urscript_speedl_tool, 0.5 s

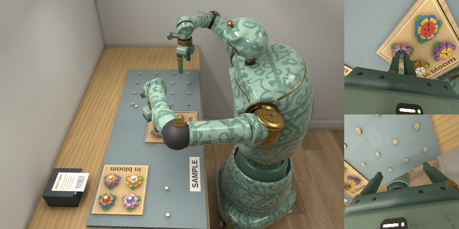R 45 782 1202, 1 100 1, 35 -1 94, 110. L -82 868 845, 0 100 0, 88 0 47, 13. Base. Camera 924, -2 68 73, 100 2 0

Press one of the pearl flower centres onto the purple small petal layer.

speedl(in_tool([0.000, 0.000, 0.000, 0.00, 0.00, 0.00]), a=5) # right
rq_move(1) # right
speedl(in_tool([0.000, -0.001, 0.019, 0.00, 0.00, 0.00]), a=5) # left
rq_move(237) # left
set_base([0.000, 0.000, 0.000])
